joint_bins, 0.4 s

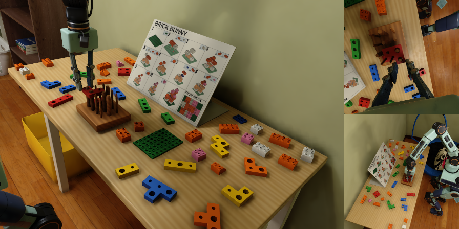R joints -2 33 42 113 -30 46 -34, 389 260 115, -1 -1 -100, -100 -9 1, 28. Torso joints 294. Base. Camera 119 -584 539, 52 67 -53, 81 -58 7

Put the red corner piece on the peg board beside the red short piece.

119 140 117 131 116 114 137 36 128 128 128 128
